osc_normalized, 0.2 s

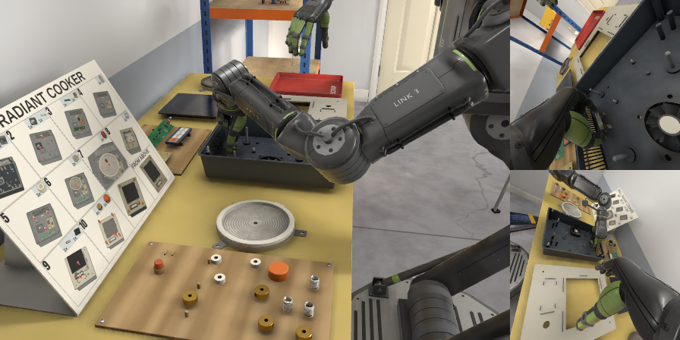R 382 -321 200, 1 0 -100, 53 85 1, 96, tips 15 -12 123, 21 106 124, 4 106 125, -13 107 122, -28 104 102. L 542 -23 37, 23 -4 -97, 1 100 -4, 28, tips 15 -17 125, 15 -76 125, 6 -43 73, -10 -40 64, -22 -40 56. Base. Camera 298 963 506, 17 -87 -47, -98 -19 0

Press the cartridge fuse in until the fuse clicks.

[0.000, 0.000, 0.000, 0.000, 0.000, 0.000, -1.00, 0.000, 0.000, 0.000, 0.000, 0.000, 0.000, 0.000, 0.000, 0.000, 0.000, 0.000, 0.000, 0.000, 0.000, 0.000, -0.003, -0.001, 0.060, 0.000, 0.000, 0.000, 0.41, 0.000, 0.000, 0.000, 0.000, 0.000, 0.000, 0.000, 0.000, 0.007, 0.000, 0.001, 0.007, 0.000, 0.000, 0.000, 0.000, 0.000, 0.000]
